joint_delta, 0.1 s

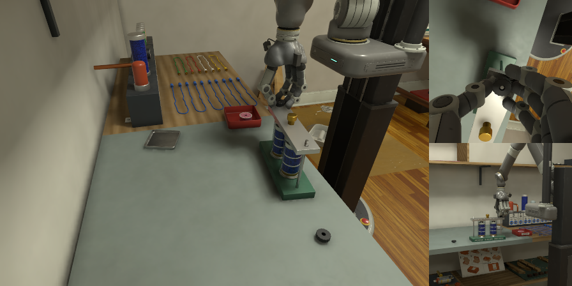R joints -73 22 -48 127 14 47 167, 414 209 190, 0 0 -100, -99 -13 0, 28, tips 0 -24 176, 30 15 176, 0 27 179, -30 15 177. Torso joints 871. Base. Camera 781 907 548, -19 -81 -56, -97 23 -1

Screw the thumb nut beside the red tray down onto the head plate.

R505499505501498498418506t500497500i500504500m500504500r500504500 B500500500
